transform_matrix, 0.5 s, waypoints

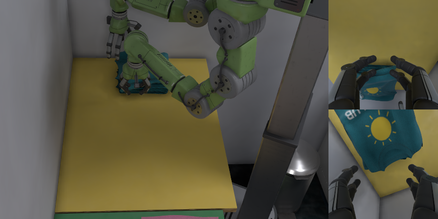R 602 -148 145, -1 1 -100, -6 100 1, 115, tips 19 -66 147, 18 66 147, -18 65 148, -18 -66 147. L 449 26 122, 9 -18 -98, 89 46 0, 31, tips 19 24 147, 18 -23 146, -18 -24 146, -18 24 147. Base. Camera -104 1206 1293, 24 -67 -70, -92 -40 6
right matrix: -0.998 -0.065 -0.009 0.602 -0.065 0.998 0.012 -0.148 0.009 0.013 -1.000 0.145; gripper: 0.115; thumb: 0.019 -0.066 0.147; index: 0.018 0.066 0.147; middle: -0.018 0.065 0.148; ring: -0.018 -0.066 0.147
left matrix: -0.454 0.886 0.092 0.449 0.867 0.463 -0.182 0.026 -0.204 -0.002 -0.979 0.122; gripper: 0.031; thumb: 0.019 0.024 0.147; index: 0.018 -0.023 0.146; middle: -0.018 -0.024 0.146; ring: -0.018 0.024 0.147
base: 0.000 0.000 0.000

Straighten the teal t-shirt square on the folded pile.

right matrix: -0.993 -0.119 -0.013 0.591 -0.120 0.993 0.018 -0.137 0.010 0.019 -1.000 0.144; gripper: 0.081; thumb: 0.019 -0.052 0.146; index: 0.018 0.043 0.146; middle: -0.018 0.044 0.147; ring: -0.018 -0.043 0.146
left matrix: -0.454 0.886 0.092 0.447 0.867 0.463 -0.182 0.029 -0.204 -0.003 -0.979 0.113; index: 0.018 -0.024 0.146; middle: -0.018 -0.023 0.147
